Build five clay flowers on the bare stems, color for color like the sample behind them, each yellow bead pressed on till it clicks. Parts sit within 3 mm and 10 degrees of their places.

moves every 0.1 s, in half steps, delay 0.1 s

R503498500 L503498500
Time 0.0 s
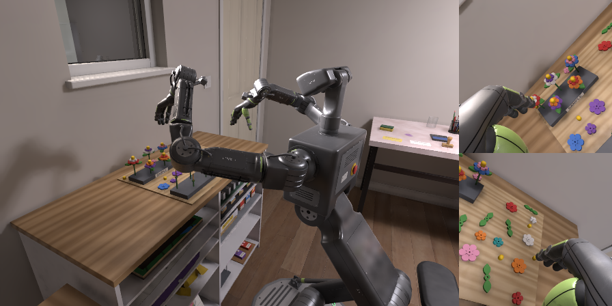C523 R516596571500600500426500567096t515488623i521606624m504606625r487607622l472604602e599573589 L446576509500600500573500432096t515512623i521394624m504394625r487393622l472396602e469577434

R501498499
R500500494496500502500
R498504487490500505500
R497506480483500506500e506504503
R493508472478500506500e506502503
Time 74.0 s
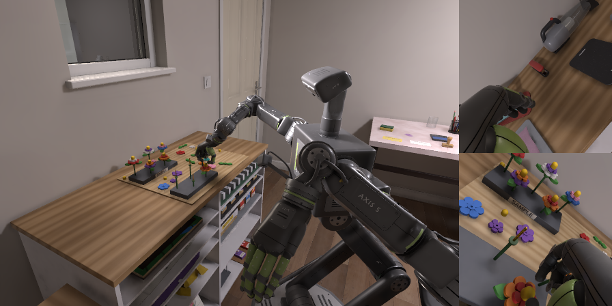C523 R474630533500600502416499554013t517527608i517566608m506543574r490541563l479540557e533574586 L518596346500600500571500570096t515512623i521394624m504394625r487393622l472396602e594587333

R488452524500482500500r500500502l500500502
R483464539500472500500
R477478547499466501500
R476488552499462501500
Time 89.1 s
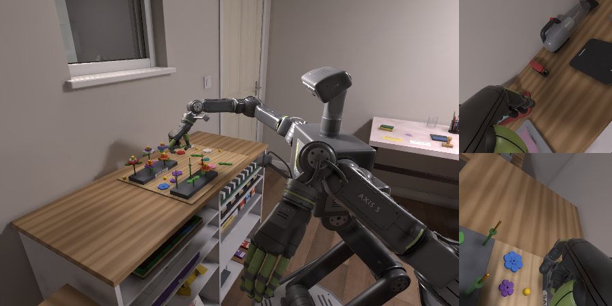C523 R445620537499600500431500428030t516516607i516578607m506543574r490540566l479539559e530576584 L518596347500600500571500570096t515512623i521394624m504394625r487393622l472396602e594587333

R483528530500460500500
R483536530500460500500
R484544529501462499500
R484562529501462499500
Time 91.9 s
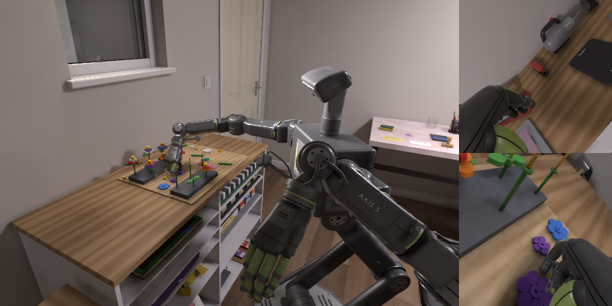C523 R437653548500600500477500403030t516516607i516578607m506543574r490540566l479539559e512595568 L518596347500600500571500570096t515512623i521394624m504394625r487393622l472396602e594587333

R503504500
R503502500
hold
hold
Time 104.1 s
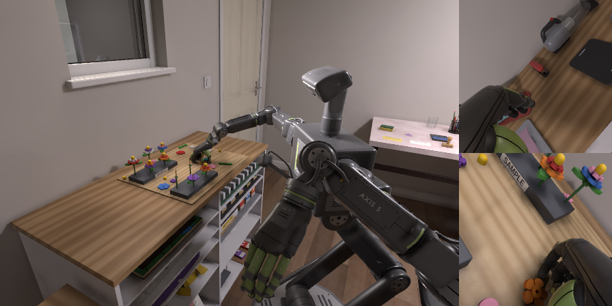C523 R464655579501600501400500506021t516522607i517572607m506544574r490540566l478539560e560591599 L518596347500600500571500570096t515512623i521394624m504394625r487393622l472396602e594587333

Rt500498500i500500501
Rt500501499i500498499m500500499r500500499l500500499
Rt500503498i501496498m500500497r500500497l501500497
Rt500505498i501495498
Rm500500497r500500497l501501497
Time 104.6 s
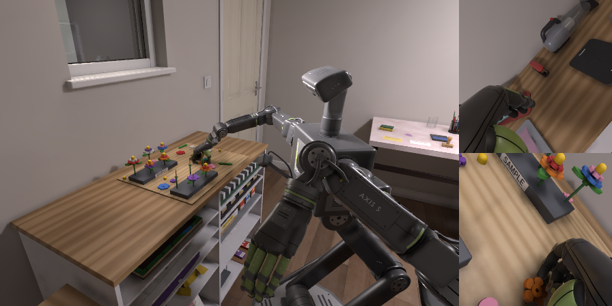C523 R465655579501600501400501506017t517524606i517568607m506544573r490540565l479539558e560591599 L518596347500600500571500570096t515512623i521394624m504394625r487393622l472396602e594587333

Rt501505499i501494499m500500497r500500497l501501497
Rm500500497r500500497
Rm500500497r500500497l500500498
Rt500505499m500500497r500500497l500500498
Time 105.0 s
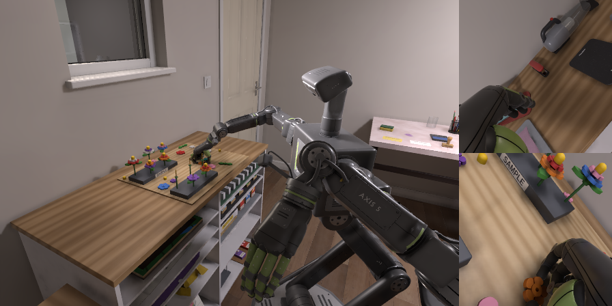C523 R465655579501600501400501506015t517526606i518567607m506544569r490540561l479540555e560591599 L518596347500600500571500570096t515512623i521394624m504394625r487393622l472396602e594587333

R501492499
R501478499m500500497r500501498l500501498
R498456496
R500438492500502500500
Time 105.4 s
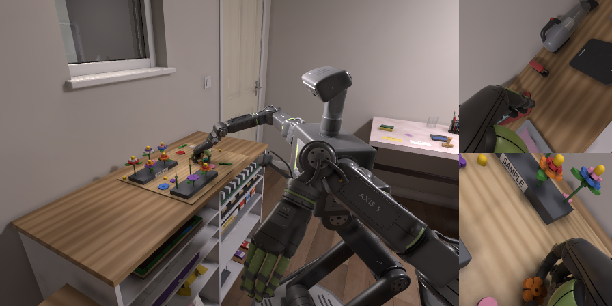C523 R465652579501600501400501506015t517526606i518568607m507544565r490541558l479540552e561591599 L518596347500600500571500570096t515512623i521394624m504394625r487393622l472396602e594587333

R499420480500506500500m500501498r499501499l500501499
R499408466500512500500
R498406446500518500500
R498414432500522500500r500502499
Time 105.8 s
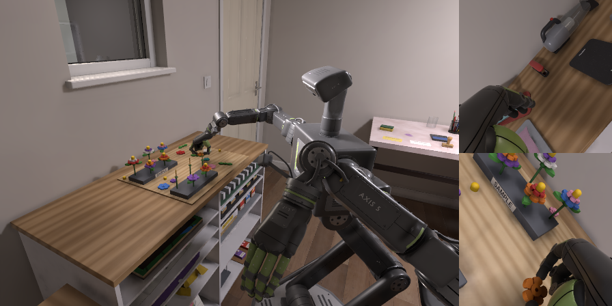C523 R464637575500600501401500510016t517526606i518568607m507545563r490542557l478542551e560589599 L518596347500600500571500570096t515512623i521394624m504394625r487393622l472396602e594587333

R497428418500526500500
R497440407500532500500e434462477
R498456400500536500500e420458466
R498466397500536500500e411460455
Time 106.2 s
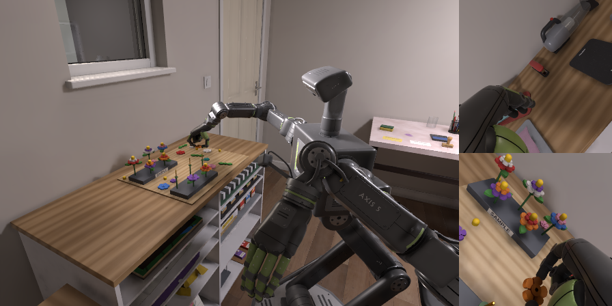C523 R464622558500600501405500530016t517526606i518568607m507545563r490543556l478542551e549584595 L518596347500600500571500570096t515512623i521394624m504394625r487393622l472396602e594587333

R497480393500536500500e406460445
R497490393500538500500e403456428
R497502393500538500500
R497512395500538500500
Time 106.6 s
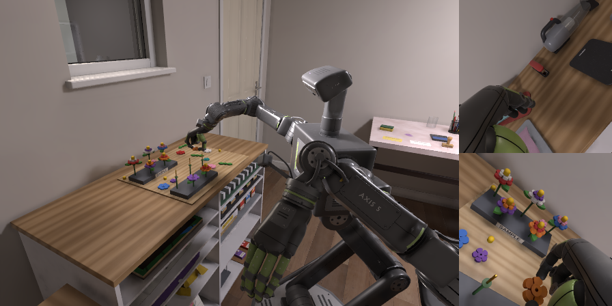C523 R463616535499600502416498554016t517526606i518568607m507545563r490543556l478542551e530575583 L518596347500600500571500570096t515512623i521394624m504394625r487393622l472396602e594587333

R498528402500536500500
R499542417500530500500e436484413
R500552448500518500500e461490442
R501550479499510501500e479508472
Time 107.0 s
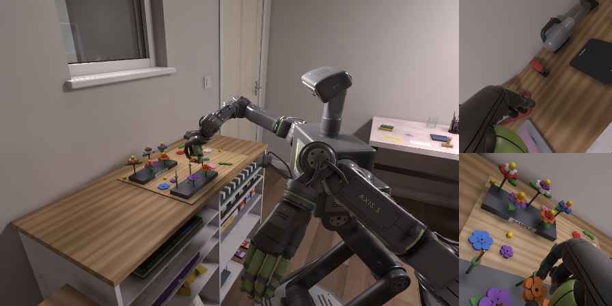C523 R463622514500600503433498574016t517526606i518568607m507545563r490543556l478542551e512571564 L518596346500600500571500570096t515512623i521394624m504394625r487393622l472396602e594587333

R503542497e491518495
R503528503
R501512501
hold
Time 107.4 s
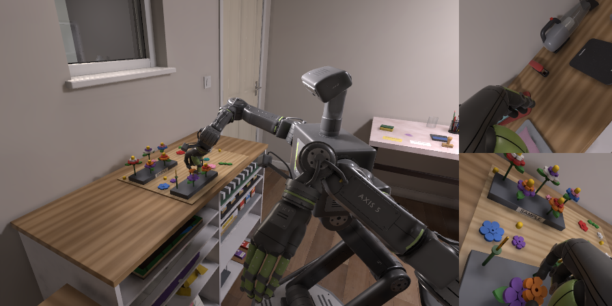C523 R462631511499600502436498577016t517526606i518568607m507545563r490543556l478542551e509573560 L518596347500600500571500570096t515512623i521394624m504394625r487393622l472396602e594587333

hold
hold
hold
hold
R503498506
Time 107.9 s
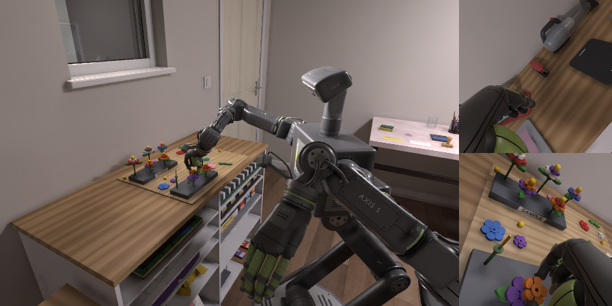C523 R462632511499600502436498577016t517526606i518568607m507545563r490543556l478542551e509574560 L518596346500600500571500570096t515512623i521394624m504394625r487393622l472396602e594587333

hold
hold
R503498503
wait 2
R502500504
R502502504501500501500
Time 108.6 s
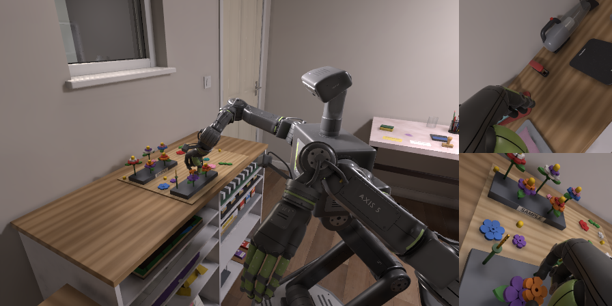C523 R463632511499600502436498577016t517526606i518568607m507545563r490543556l478542551e510574560 L518596346500600500571500570096t515512623i521394624m504394625r487393622l472396602e594587333

R503504503
R501504501
R501506501
R503508503
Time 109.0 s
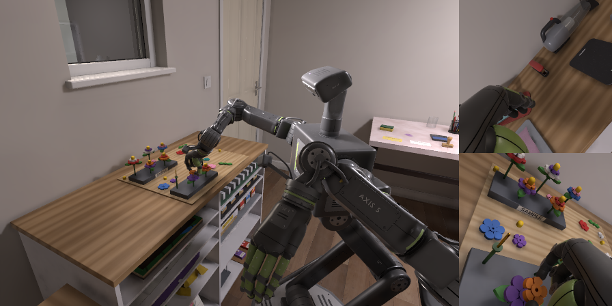C523 R463633511498600503436497577016t517526606i518567607m507545563r490543556l478542551e509574560 L518596346500600500571500570096t515512623i521394624m504394625r487393622l472396602e594587333

hold
hold
hold
R500506503t501508497i501492497
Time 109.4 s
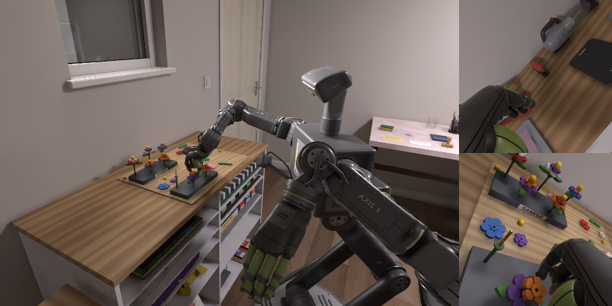C523 R463634511499600503436497577016t517526606i518567607m507545563r490543556l478542551e509575560 L518596346500600500571500570096t515512623i521394624m504394625r487393622l472396602e594587333

R500512503i501491497
R500514503t501509497i501490497
R502512504499500499500t500507498i501493498
Rt500502499i500498499
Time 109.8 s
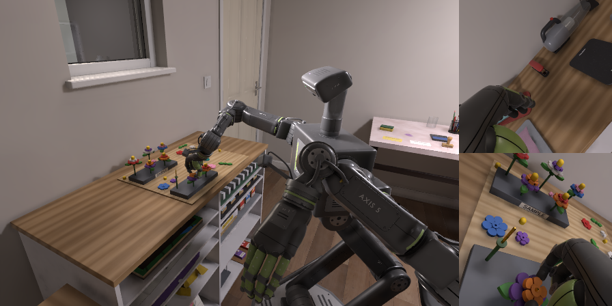C523 R463636511499600503436497577015t518526606i517567608m507545563r490543556l478542551e509576560 L518596346500600500571500570096t515512623i521394624m504394625r487393622l472396602e594587333

Rt500499500i500501500
Rt500497500i500503500
R500500503t499496500i500504500
hold
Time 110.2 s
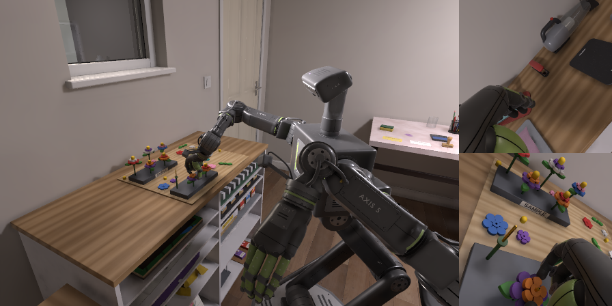C523 R463637511499600503436497577019t518523606i517569608m507545563r490543556l478542551e509576560 L518596346500600500571500570096t515512623i521394624m504394625r487393622l472396602e594587333

Rt499498500
Ri500501500
Rt500499500
hold
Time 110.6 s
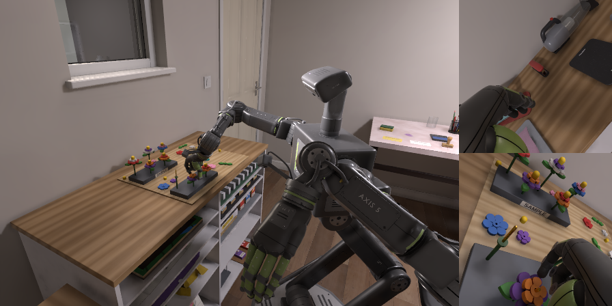C523 R463637511499600503436497577022t517521606i517571607m507545563r490543556l478542551e509576560 L518596346500600500571500570096t515512623i521394624m504394625r487393622l472396602e594587333

hold
hold
hold
R501500501i499500500
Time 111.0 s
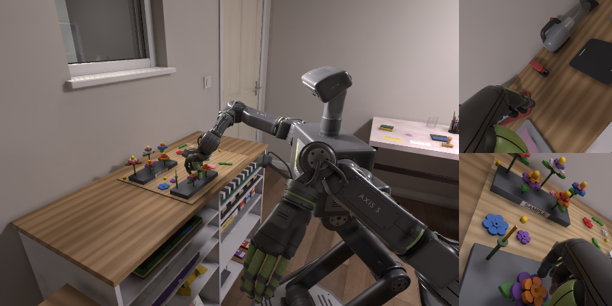C523 R463637511499600503436497577023t517521606i517572607m507545563r490543556l478542551e509576560 L518596346500600500571500570096t515512623i521394624m504394625r487393622l472396602e594587333

hold
hold
hold
hold
R501490501
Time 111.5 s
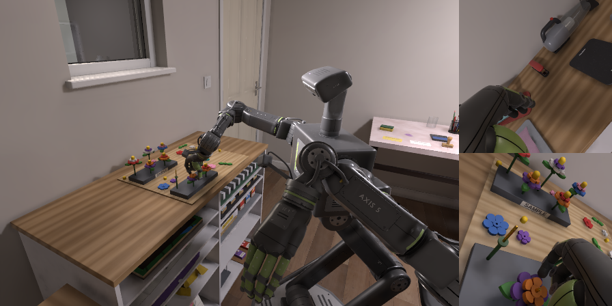C523 R462637511499600503436497577022t517521606i517572607m507545563r490543556l478542551e509576560 L518596346500600500571500570096t515512623i521394624m504394625r487393622l472396602e594587333

R501478501t500505500i500496500m500499512r500497510l501497509
R502456504
R505438510
R509422528500498500500t500502500i500498500e526458522
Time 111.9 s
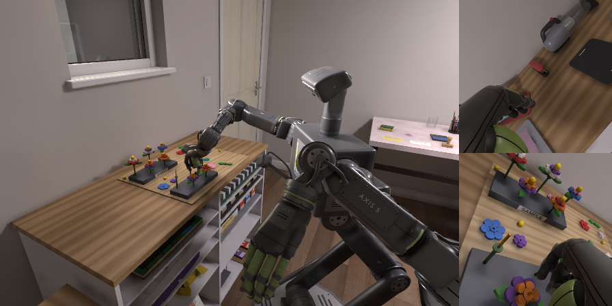C523 R463631511499600503436497577016t517525606i517568607m507543574r490540565l479539559e509574561 L518596346500600500571500570096t515512623i521394624m504394625r487393622l472396602e594587333

R514420549500496500500t500500499i500497499m500500499l500501500e544444538
R519434576500494500500t500501500i500499500m499500500e560460559
R523456595500492500500t500501500i500497500m500500499e569492576
R526478607500492500500t500500501i500501501m500500501e575516581
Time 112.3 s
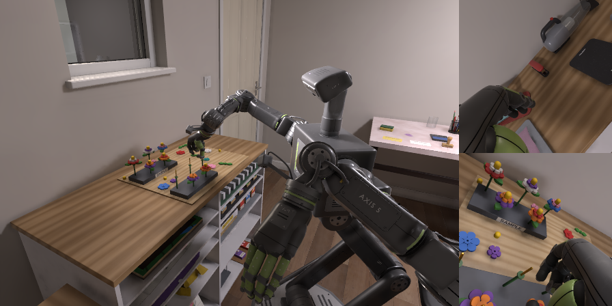C523 R466616523499600503433497574014t517526606i517566607m506544574r490540566l479539559e518565569 L518597346500600500571500570096t515512623i521394624m504394625r487393622l472396602e594587333

R526492610500492500500t501500500
R527506608499492499500
R526512607500492500500
R525518605500492500500
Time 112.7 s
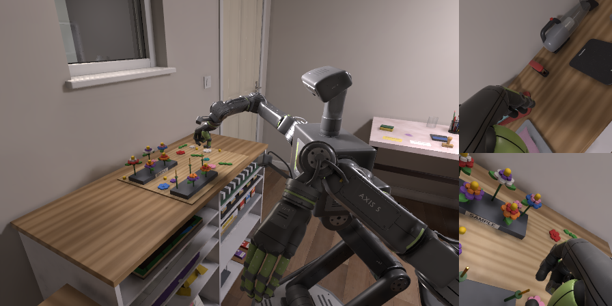C523 R471616546500600502429499570014t518527606i517567608m506544575r490540566l479539559e535572586 L518596347500600500571500570096t515512623i521394624m504394625r487393622l472396602e594587333

R525524605500492500500
R525528605500492500500
R526530604500492500500
R524534603500492500500
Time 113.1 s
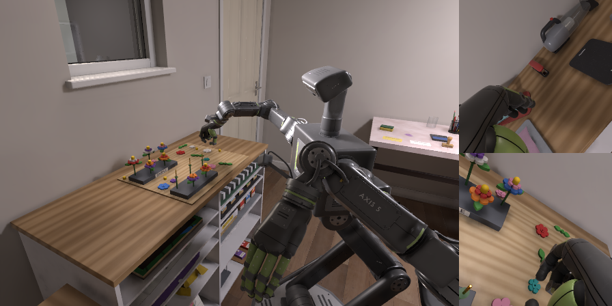C523 R476621569500600501425499566014t518527606i517567608m506544575r490540566l479539559e554584597 L518596347500600500571500570096t515512623i521394624m504394625r487393622l472396602e594587333

R524536603500492500500
R523538601500492500500
R523540601501492501500
R523544598503494500500e557536498
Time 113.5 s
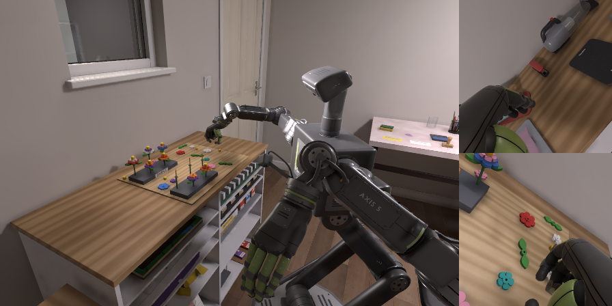C523 R482629591500600500421500561014t518527606i517567608m506544575r490540566l479539559e571593600 L518596347500600500571500570096t515512623i521394624m504394625r487393622l472396602e594587333

R524544597501494499500
R521546594500492500500
R521550588500492500500
R518546574500494500500
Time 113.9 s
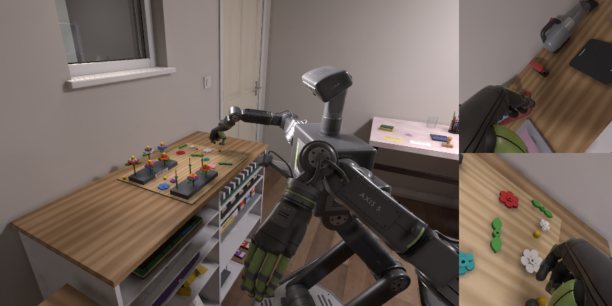C523 R487640612501600500417500556014t518527606i517567608m506544575r490540566l479539559e582599599 L518596347500600500571500570096t515512623i521394624m504394625r487393622l472396602e594587333

R513538559
R508528538501498501500e504510498
R505520518
R500508506
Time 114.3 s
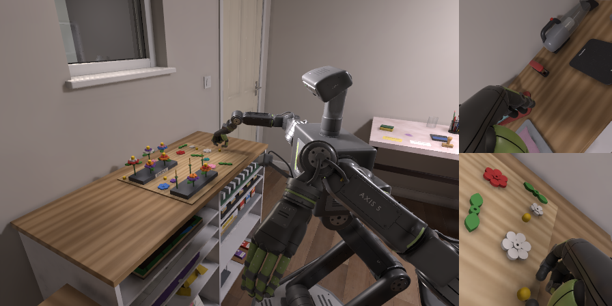C523 R489648623501600500416500554014t518527606i517567608m506544575r490540566l479539559e585601599 L518596347500600500571500570096t515512623i521394624m504394625r487393622l472396602e594587333

hold
R499498499
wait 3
R498498496
hold
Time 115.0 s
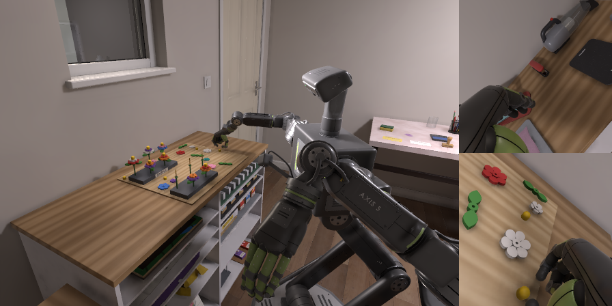C523 R489648624500600501416500554014t518527606i517567608m506544575r490540566l479539559e586601599 L518596347500600500571500570096t515512623i521394624m504394625r487393622l472396602e594587333

hold
R499498499
hold
hold
R499508499
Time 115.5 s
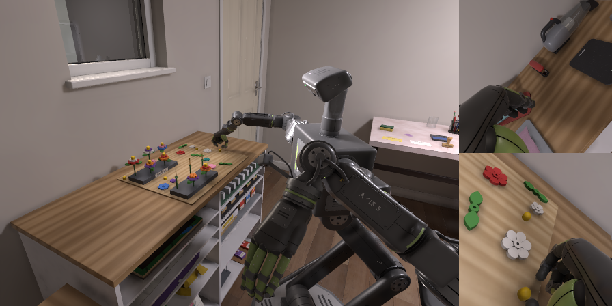C523 R489648623500600501416500554014t518527606i517567608m506544575r490540566l479539559e585601599 L518596347500600500571500570096t515512623i521394624m504394625r487393622l472396602e594587333

R499516499499500499500
R500522500
R500522500
R500518500
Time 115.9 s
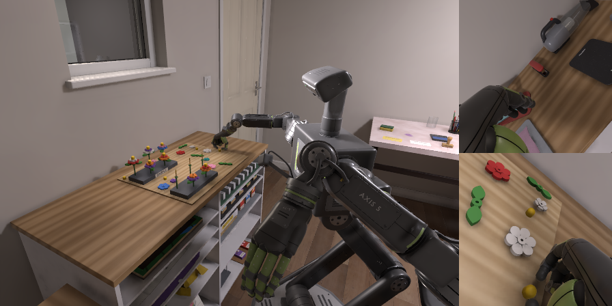C523 R489652623501600500416501554014t518527606i517567608m506544575r490540566l479539559e585601599 L518596347500600500571500570096t515512623i521394624m504394625r487393622l472396602e594587333

R499514499
R499510499
hold
R500502500
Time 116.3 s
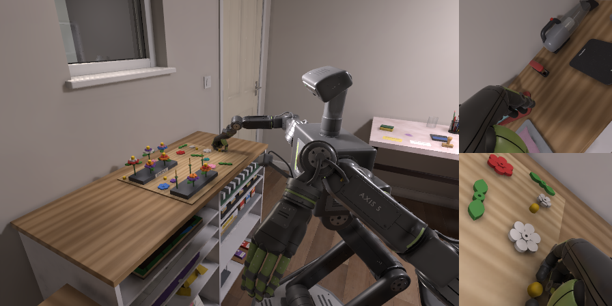C523 R489655623501600500416501554014t518527606i518567607m506544575r490540566l479539559e585601599 L518596347500600500571500570096t515512623i521394624m504394625r487393622l472396602e594587333

Rt500505500i500495500
hold
hold
Rt500502500i501496500
Ri501496500
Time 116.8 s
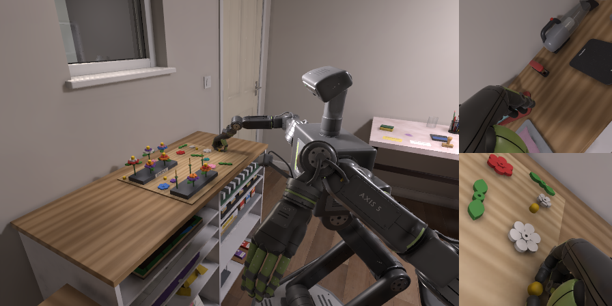C523 R489655623501600500416501554007t518531606i518562607m506544575r490540566l479539559e585601599 L518596347500600500571500570096t515512623i521394624m504394625r487393622l472396602e594587333

Rt500502500i500496501
Rt500499500i499500500m500500499
Rt500502499i500498499m500500498r500500499l500500499
Rt501504497i501496497m500500497r500500497l500500497
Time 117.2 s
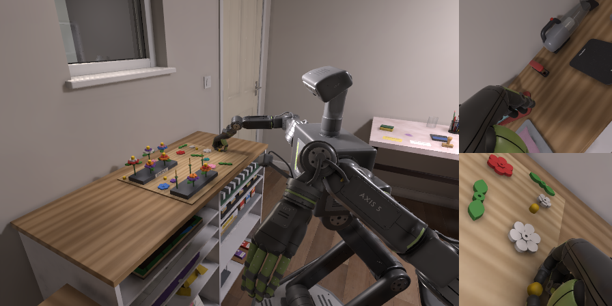C523 R489655623501600500416501554006t518531606i518560607m506544574r490540566l479539559e585601599 L518596347500600500571500570096t515512623i521394624m504394625r487393622l472396602e594587333

Ri501496498m500500497l501500497
Rt501505498i501495498m500500497r500500497
Rt500504499m500500497r500500497l501501498
Rm500500497l500500498
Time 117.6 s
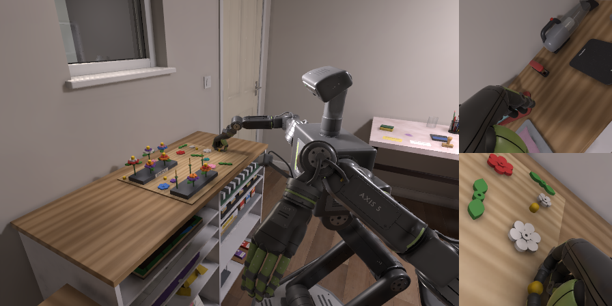C523 R489655623501600500416501554003t518533605i519560607m506544570r490540562l479540556e585601599 L518596347500600500571500570096t515512623i521394624m504394625r487393622l472396602e594587333

Rm500500497r500500497l500500498
hold
R499498499m500500497r500501497l500501498
R499492499
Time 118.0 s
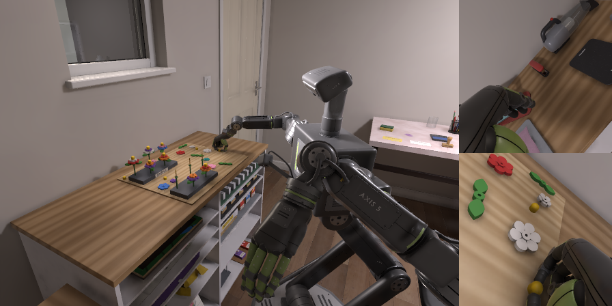C523 R489655623501600500416501554003t518534605i518560607m506544567r490540559l479540554e585601599 L518596347500600500571500570096t515512623i521394624m504394625r487393622l472396602e594587333

R498480496i501494498m500500497r500501498l500501498
R494464480
R490454461
R484446438m500501499r499501499l500501499
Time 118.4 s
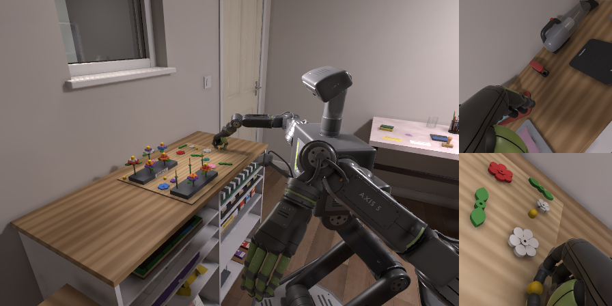C523 R488649619501600500416501554003t518534606i519559607m506544564r490541557l478541551e585600599 L518596347500600500571500570096t515512623i521394624m504394625r487393622l472396602e594587333

R481444421e482498502
R477444410
R476446406
R476448403
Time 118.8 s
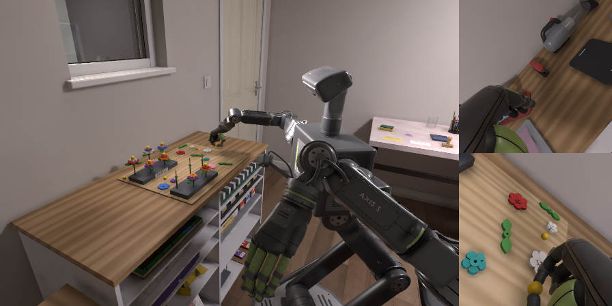C523 R485638604501600500416500554004t518534606i519559607m506545563r490542556l478542551e582599600 L518596347500600500571500570096t515512623i521394624m504394625r487393622l472396602e594587333

R477452402
R476456400
R476458400
R476460400
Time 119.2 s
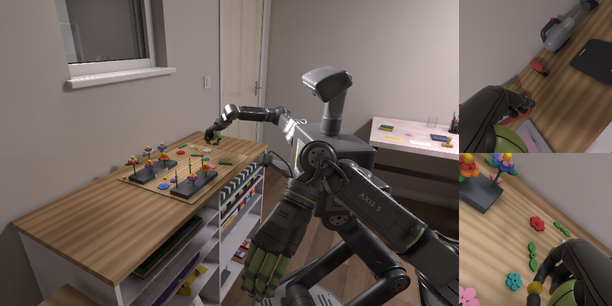C523 R479627580500600501416500554004t518534606i519559607m506545563r490542556l478542551e568592600 L518596347500600500571500570096t515512623i521394624m504394625r487393622l472396602e594587333

R477462399
R477464399e424454481
R476468397e424444476
R476470397e420444466
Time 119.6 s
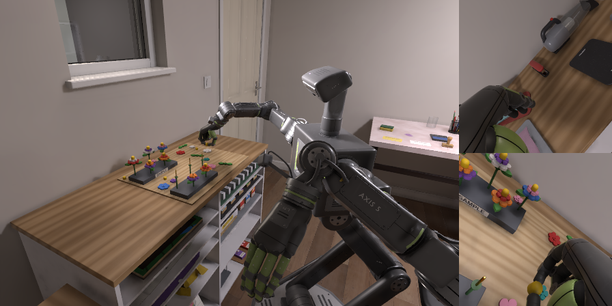C523 R474621561500600501416500554004t518534606i519559607m506545563r490542556l478542551e556585597 L518596347500600500571500570096t515512623i521394624m504394625r487393622l472396602e594587333

R477474396e418450459
R475482395e418454450
R475488395497498500500e420456442
R477498396
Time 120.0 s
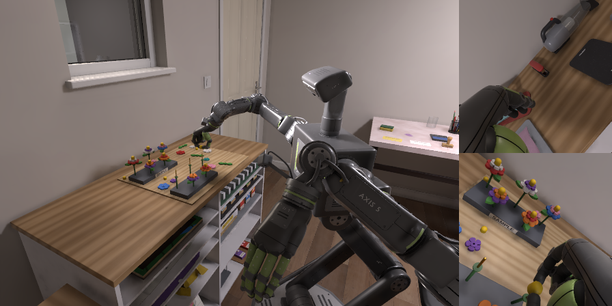C523 R469616538500600501416500554004t518534606i519559607m506545563r490542556l478542551e538573588 L518596347500600500571500570096t515512623i521394624m504394625r487393622l472396602e594587333

R477508399
R479530406
R482548420
R490558447e458508455
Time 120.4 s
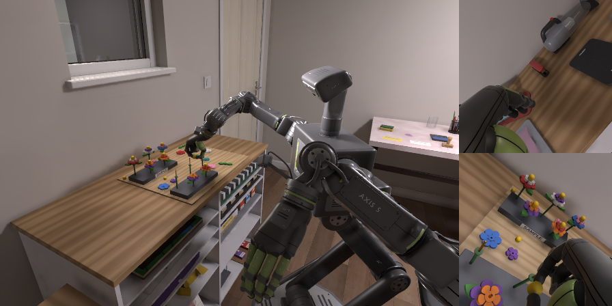C523 R464620517500600500416500554004t518534606i519559607m506545563r490542556l478542551e522568574 L518596346500600500571500570096t515512623i521394624m504394625r487393622l472396602e594587333

R495558473
R500544492
R501528501
R503512503500500500500
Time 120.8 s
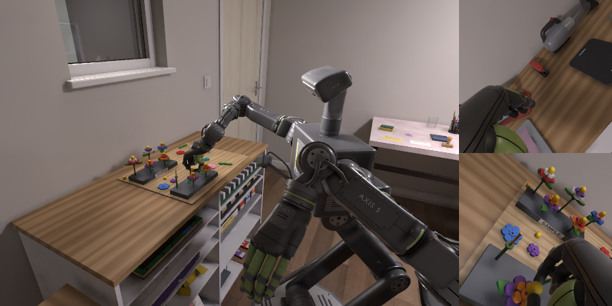C523 R463631511500600500416500554004t518534606i519559607m506545563r490542556l478542551e515571567 L518596346500600500571500570096t515512623i521394624m504394625r487393622l472396602e594587333

hold
R501498501
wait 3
R502498504
R503498506
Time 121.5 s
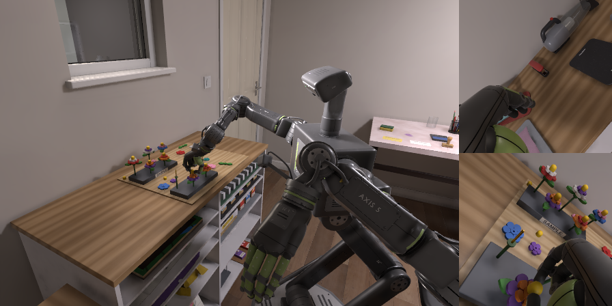C523 R463632511500600500416500554004t518534606i519559607m506545563r490542556l478542551e515572567 L518596346500600500571500570096t515512623i521394624m504394625r487393622l472396602e594587333

hold
hold
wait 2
R500502503499500501500
R502504504
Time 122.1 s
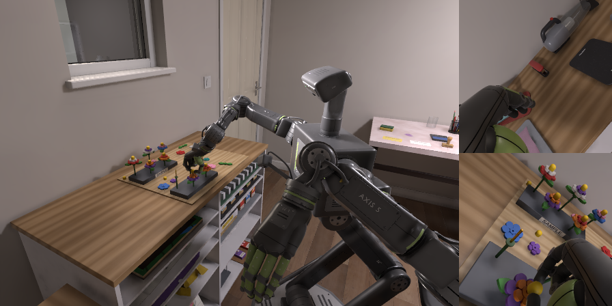C523 R463632511500600500416500554004t518534606i519559607m506545563r490542556l478542551e515572568 L518596346500600500571500570096t515512623i521394624m504394625r487393622l472396602e594587333

R503504503
R501506501
R501508501
hold
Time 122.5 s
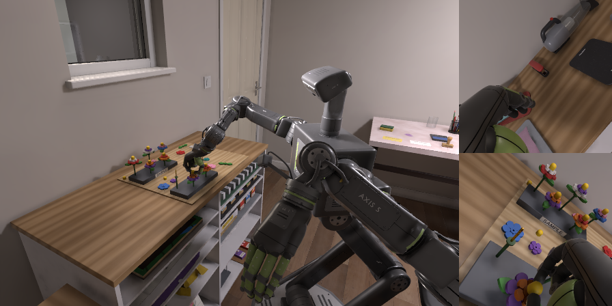C523 R463634511500600500416500554004t518534606i519559607m506545563r490542556l478542551e515572568 L518596346500600500571500570096t515512623i521394624m504394625r487393622l472396602e594587333

hold
Rt499501500i501496497r500501500
Rt499500500i500497498m500500501r500501501l501499501
Rt499501500m500500502r500500502l501499502
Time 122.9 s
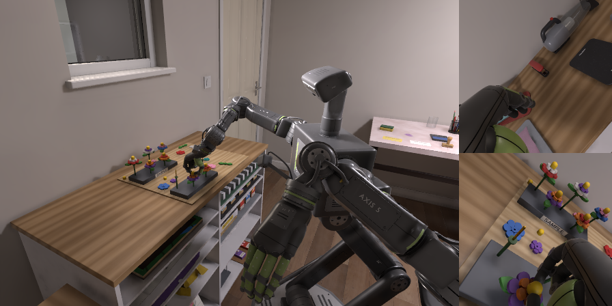C523 R463634511500600500416500554004t518533606i519559607m506545563r490542556l478542551e515573568 L518596346500600500571500570096t515512623i521394624m504394625r487393622l472396602e594587333

R501500501t499502499i500496498
R501502501t500502499i501497499r501500500
Rt500501500i500499500m500500499r500500499l500500499
Rt501499500i500501500
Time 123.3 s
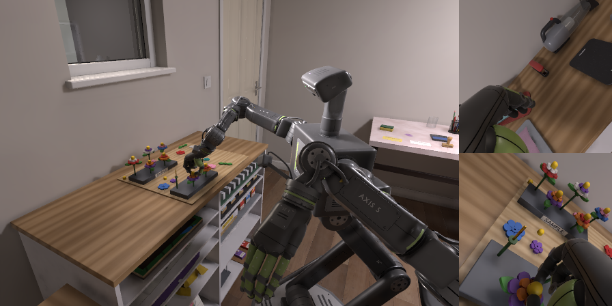C523 R463635511500600500416500554004t518533606i518559607m506545565r490542558l479541553e515573568 L518596346500600500571500570096t515512623i521394624m504394625r487393622l472396602e594587333

Rt500496500i499503500
Ri500503500
hold
Ri500502500m500499505r500498502l501498502
